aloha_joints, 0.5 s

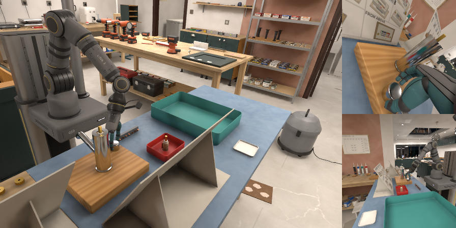R joints 4 14 18 123 -55 52 118, 439 -16 68, -1 0 -100, 41 -91 0, 47, tips 13 12 105, 20 71 106, 5 71 105. Torso joints 549. Base. Camera 991 -430 560, -52 72 -47, 79 61 6
[0.062, 0.242, 0.306, 2.142, -0.964, 0.902, 2.053, 0.58, 0.013, 0.012, 0.105, 0.020, 0.071, 0.106, 0.005, 0.071, 0.105, 0.549, 0.000, 0.000, 0.000]

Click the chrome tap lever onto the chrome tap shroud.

[0.052, 0.270, 0.299, 2.148, -0.993, 0.887, 2.092, 0.70, 0.013, 0.006, 0.105, 0.020, 0.072, 0.105, 0.005, 0.071, 0.105, 0.549, 0.000, 0.000, 0.000]
